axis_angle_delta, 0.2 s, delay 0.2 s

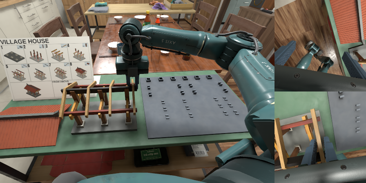R 470 -194 157, 0 0 -100, -38 -93 0, 19. L 410 312 278, 1 1 -100, 58 -82 0, 110. Base. Head -26 43. Camera 104 -36 498, 66 -32 -68, -44 -90 0

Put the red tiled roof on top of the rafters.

right position: 0.0 -0.1 1.0; rotation: -0.86 -0.51 -0.08 0.1; gripper: 2.1
left position: 0.7 -0.2 -0.6; rotation: 0.00 0.00 1.00 1.0; gripper: 7.0
base: 0.0 0.0 0.0
